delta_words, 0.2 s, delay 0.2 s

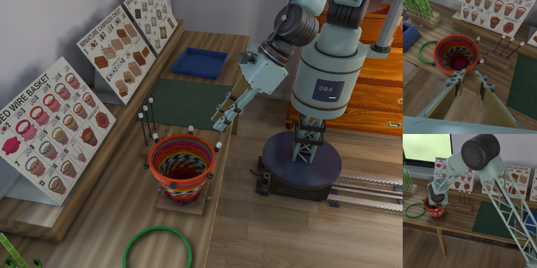R 60 601 750, -54 83 -10, -13 4 99, 26. Base. Camera 859, 0 66 75, 100 0 0

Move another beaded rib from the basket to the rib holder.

R right 28 down 16 near 42 tipnear 4 cw 4 tipleft 6 B500500500
